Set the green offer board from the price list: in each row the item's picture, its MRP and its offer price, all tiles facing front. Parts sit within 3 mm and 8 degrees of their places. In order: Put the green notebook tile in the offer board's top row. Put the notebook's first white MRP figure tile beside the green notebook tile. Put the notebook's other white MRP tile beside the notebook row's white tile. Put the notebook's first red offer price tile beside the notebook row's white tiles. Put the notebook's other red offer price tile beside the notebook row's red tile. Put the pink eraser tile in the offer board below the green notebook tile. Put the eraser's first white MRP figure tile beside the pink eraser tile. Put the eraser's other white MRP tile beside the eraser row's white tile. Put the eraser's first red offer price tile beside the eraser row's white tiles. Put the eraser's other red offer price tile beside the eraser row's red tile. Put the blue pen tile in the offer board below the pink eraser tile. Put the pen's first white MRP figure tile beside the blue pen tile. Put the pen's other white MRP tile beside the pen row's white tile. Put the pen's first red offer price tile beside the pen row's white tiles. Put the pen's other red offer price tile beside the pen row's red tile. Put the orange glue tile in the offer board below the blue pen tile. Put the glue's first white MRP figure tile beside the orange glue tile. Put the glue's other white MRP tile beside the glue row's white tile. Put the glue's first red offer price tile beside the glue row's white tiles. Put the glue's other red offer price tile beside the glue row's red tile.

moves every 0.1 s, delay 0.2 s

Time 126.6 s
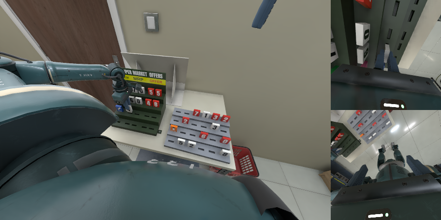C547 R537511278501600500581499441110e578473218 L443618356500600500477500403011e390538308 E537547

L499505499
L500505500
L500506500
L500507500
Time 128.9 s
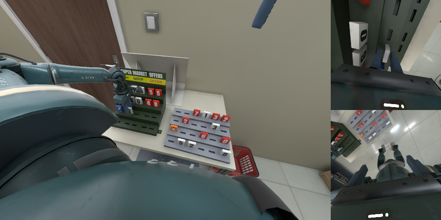C547 R537510278501600500581499441110e578473218 L443622355501600498477499403024e391539309 E537547

L501491499
L505485497
L511482493501500500503
L522487487
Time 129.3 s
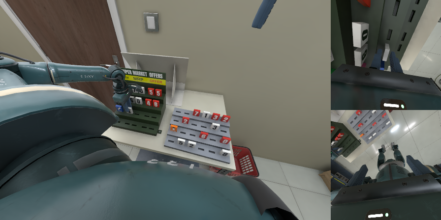C547 R537510278501600500581499441110e578473218 L443618355501600498477499403024e390539308 E537547

L532493480500501500500
L540499475
L544502473
L545504473500501500500
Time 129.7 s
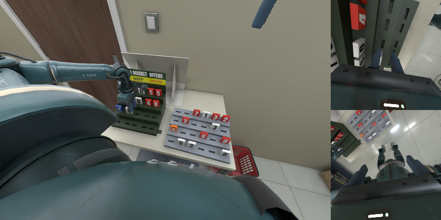C547 R537510278501600500581499441110e578473218 L456614348501600499477499403027e393541312 E537547

L545504473
L545504472
L545504472
L545504473500501500500e538519526
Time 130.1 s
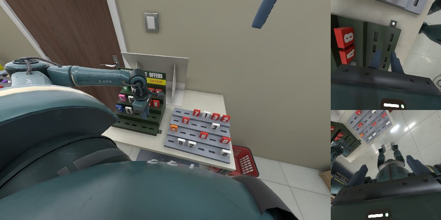C547 R537510278501600500581499441110e578473218 L475616336500600499476500403027e403548322 E537547

L545503473
L545503472
L544504472500501499500
L543505474
